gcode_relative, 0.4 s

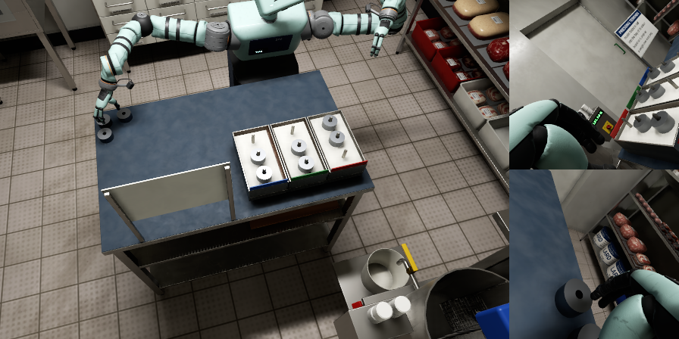R 405 -697 926, 0 0 -100, 66 -75 0, 69, tips 12 -1 104, 18 80 106, 3 80 105. L 470 310 1117, 38 -21 -90, -78 45 -44, 24, tips 12 -21 105, 18 -57 105, 4 -57 105. Base. Camera 1411 -333 2075, -49 10 -87, 20 98 0

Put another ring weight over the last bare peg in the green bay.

T1 G91 G1 X-21.6 Y-37.0 Z-27.9 A0.3 B-0.1 C-0.3 S69.0
T2 G91 G1 X-0.1 Y-0.3 Z0.1
